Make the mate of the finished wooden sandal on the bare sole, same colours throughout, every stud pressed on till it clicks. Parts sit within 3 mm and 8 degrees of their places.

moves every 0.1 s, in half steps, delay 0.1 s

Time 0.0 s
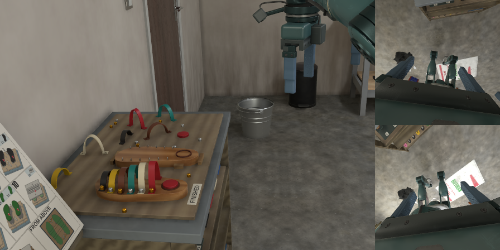C522 R608570517499600500553501585110e674529553 L557569467500600499554501584110e568528394

hold
R500496500 L500496500
R500484500e500484500 L500484500e500484500
R500468500e500466500 L500468500e500466500
R500454500e500456500 L500454500e500456500
R500446500e499454497 L500446500e501454503
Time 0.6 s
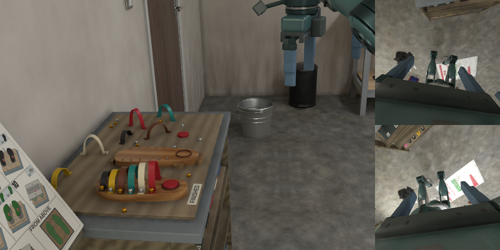C522 R608565517499600500553500585110e674525552 L557564467500600499554501584110e568524394

R500450500e498456499 L500450500e502456501
R500456500e500458500 L500456500e500458500
R500458500e500458500 L500458500e500458500
R500458500e500458500 L500458500e500458500
R500460500e500458500 L500460500e500458500
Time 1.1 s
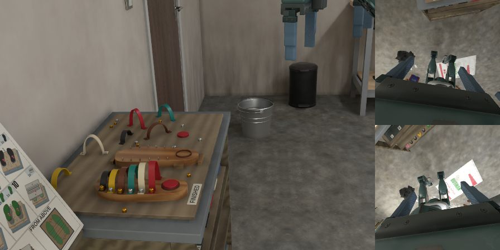C522 R608551517499600500553501585110e674511552 L557550467500600499554501584110e568510394

R500460500e500458500 L500460500e500458500
R500466500e501460503 L500466500e498460499
R500480500e501468503 L500480500e497468498
L500494500
hold
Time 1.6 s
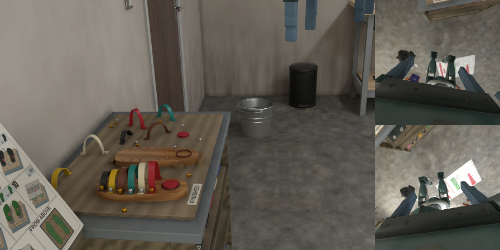C522 R608544517499600500553501584110e674503553 L557543467500600499554501584110e568502394

hold
hold
hold
B501500502
B504498508
B509496517
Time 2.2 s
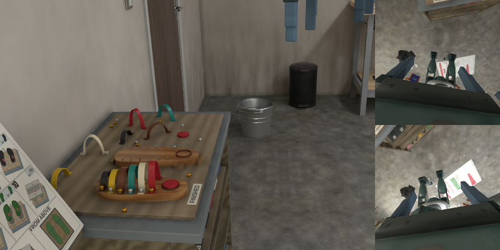C522 R608545517499600500553501585110e674503553 L557543467500600499553501585110e568502393

B514494527
B519492537
B524490545
B528488553
B532487559
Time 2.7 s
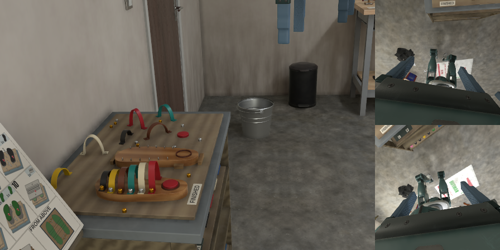C522 R596544518499600500544500590110e657503561 L551543463500600499544501590110e569502391

B535487566
B538486571
B540485577
B542484580
B543484582
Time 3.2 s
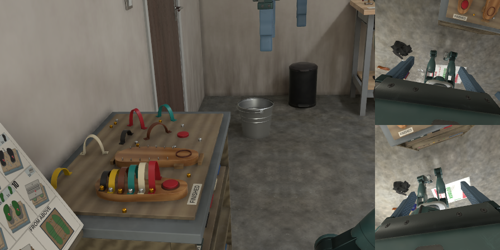C522 R567544515500600500520500598110e616503572 L536543451500600499520501598110e572502386

B544484582
B544484583
B543484582
B542484579
B541485577
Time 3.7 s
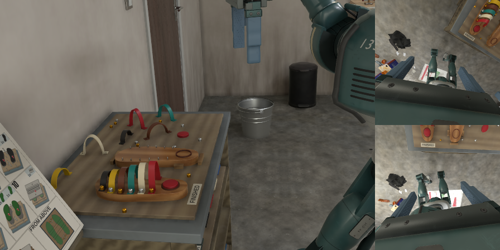C522 R533545502500600500489500599110e562503571 L524543432501600499490501599110e578502381

B539486573
B536486569
B532487561
B529488556
B525490548
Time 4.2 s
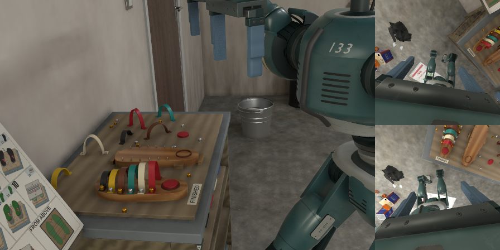C522 R507544482500600499462500592110e512503555 L518543411501600500462501592110e584502377

B520492539
B516493531
B512495522
B507497513
hold
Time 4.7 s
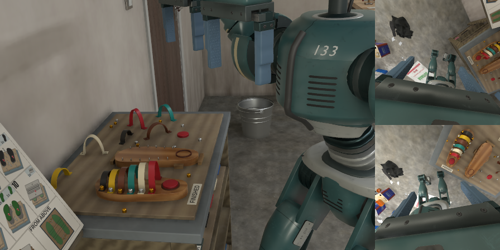C522 R498545471500600499451500587110e497503545 L517543402501600500451501587110e587502377

hold
hold
hold
hold
hold
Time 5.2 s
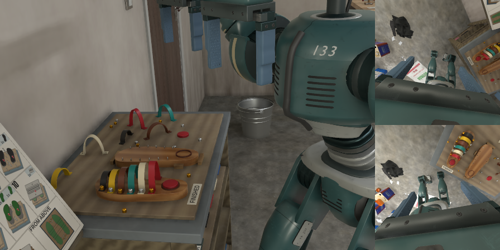C522 R498544471500600499451500587110e497503545 L517543402501600500451501587110e587502377

hold
hold
R494502501498502499500
R486506503497508498500e487514509
R472512506493516496500e476528515
R461518508491522492500e469540523
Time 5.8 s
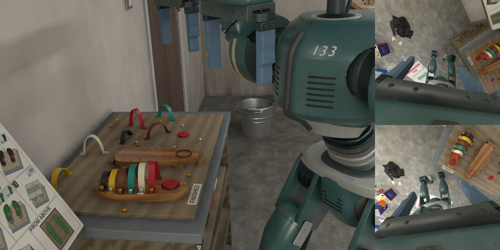C522 R495546471501600497456504590110e494506547 L517543402501600500451501587110e587502377

R449524513488530490500e463552531
R438532519486538489500e461564539
R427542529487548487500e463578547
R420552539488556485500e468588553
R415564550489564484500e478594560
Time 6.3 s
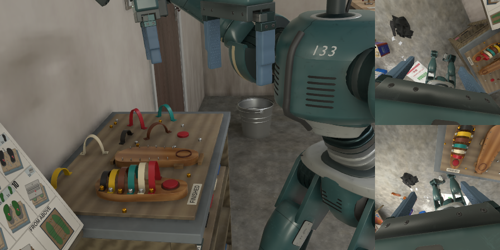C522 R477555477509598483494518598110e485524558 L517543402501600500451501587110e587502377

R411576564490570482500e492598568
R412588581495576482500e507598571
R418594597500582481500e523594574
R426600614505586482500e538586574
R437604631508588484500e554574575
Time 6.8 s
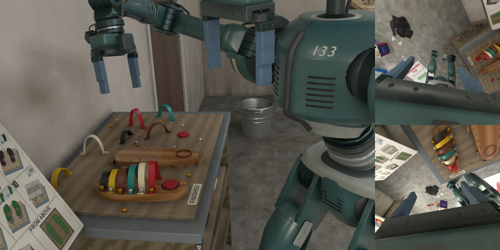C522 R457575497510595472556518581110e486544573 L517543402501600500451501587110e587502377

R454600642513586487500e563560572
R473592649519582489500
R486580651521578490500
R499570649523572494500
R509556641524564496500e569506540 Le500500500
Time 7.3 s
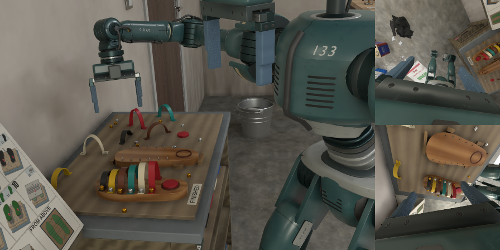C522 R448602539502598483599501514110e507560593 L517543402501600500451501587110e587502377

R517540625524556496500e562496530
R521526608521548497500e553492525
R518516583517534499500e541492517 Le501500498
R513510558512522500500e530492509
R509506534507514500500
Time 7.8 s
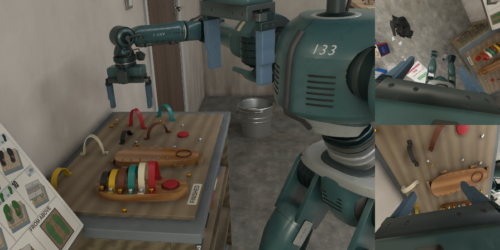C522 R451609564500600498597500476110e519559598 L517543402501600500451501587110e587502377

hold
hold
hold
hold
hold
R492512512500500500460
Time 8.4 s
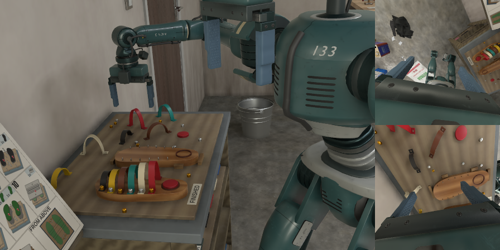C522 R452609567500600500596500472110e521558599 L517543402501600500451501587110e587502377

R484528528500500500460
R472550547500500500460
R464564560499498502460
R461572568499498502460
R464574567499500502460
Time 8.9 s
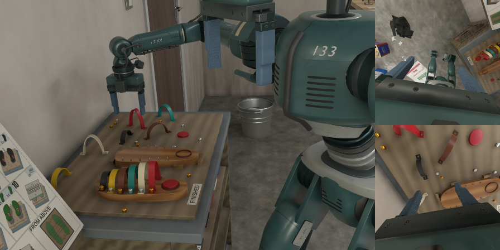C522 R445623579500600499596500473072e518558598 L517543402501600500451501587110e587502377

R467570559500500500465
R471560548
R483536527
R494514510501500503500
R497512505
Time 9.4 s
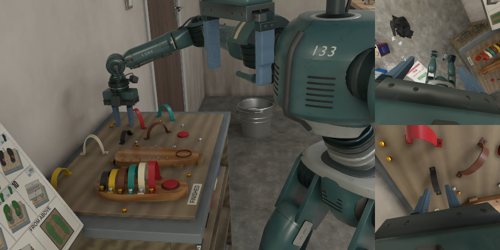C522 R439635589499600499596500473037e512559596 L517543402501600500451501587110e587502377

R497524508
R497530505
R497526501
R498514499
hold
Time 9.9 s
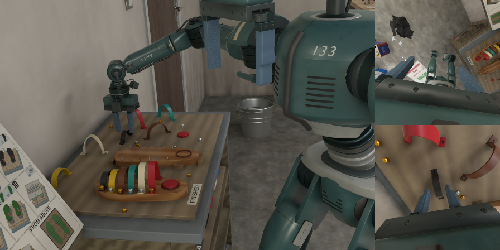C522 R438641590499600499596501473037e510560595 L517543402501600500451501587110e587502377

hold
R500500500500500500475
hold
hold
hold
hold
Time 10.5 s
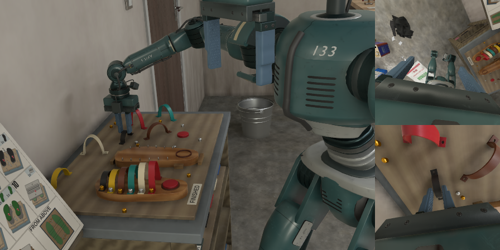C522 R438641590499600499596501473018e510560595 L517543402501600500451501587110e587502377

hold
R501498498
R502486489500498500495
R503472476
R508464450500498500500
R512462427500496500500
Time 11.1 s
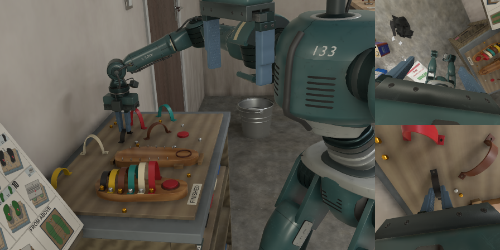C522 R439637587499600499596501474016e512559595 L517543402501600500451501587110e587502377

R514466412500494500500
R514470404498494499500
R514476400498494499500
R514482400500494500500
R514490412500494500500
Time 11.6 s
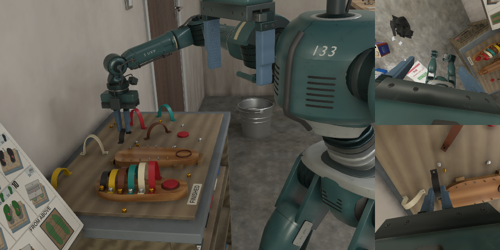C522 R442630565499600499598501478016e511559595 L517543402501600500451501587110e587502377

R513500425498496499500
R509510446498496499500
R505516470
R503512488
hold
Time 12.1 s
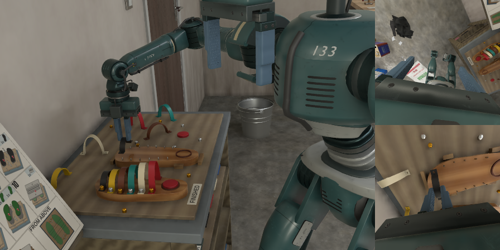C522 R445630547499600499598500482016e505560592 L517543402501600500451501587110e587502377

hold
hold
R498506499
R498512499
R500512500
R500508500
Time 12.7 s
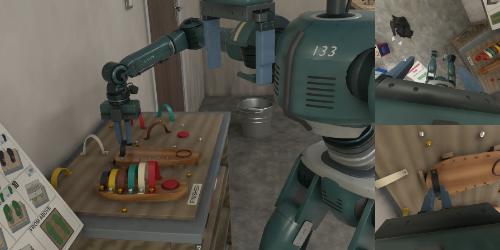C522 R445632547500600498598500482016e505561592 L517543402501600500451501587110e587502377

R500508500
R500510500
R499512502
R500512500
hold
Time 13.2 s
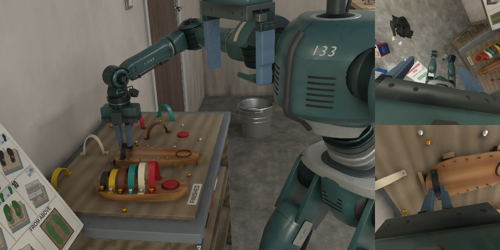C522 R445634547499600498598500482016e505561592 L517543402501600500451501587110e587502377

hold
hold
R500500500500500500510
R500500500500500500507
hold
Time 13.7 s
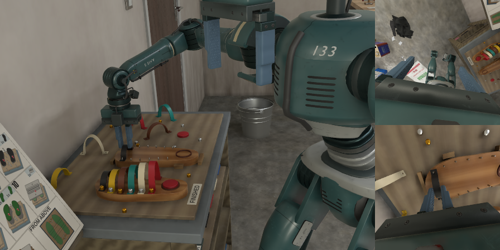C522 R445635547499600498598500482023e504561592 L517543402501600500451501587110e587502377

hold
R498490499
R495474497
R479466489500502500500
R456470476
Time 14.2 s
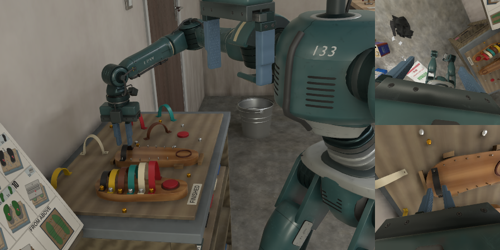C522 R444631546499600498598500482023e504561591 L517543402501600500451501587110e587502377

R432482461500504500506
R415494450500504500500e426508441 Le500500500
R409504446500506500500
R404506446
R406514447502506501500
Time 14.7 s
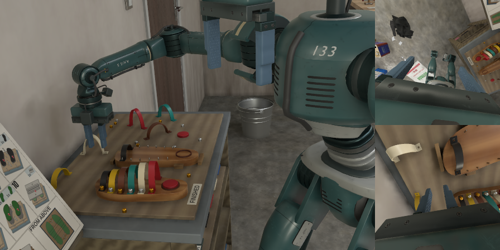C522 R422629533500600498598500478029e485564575 L517543402501600500451501587110e587502377

R406518447
R416520453499504502500
R429520459499504502500
R447522471
R469524482502502501500
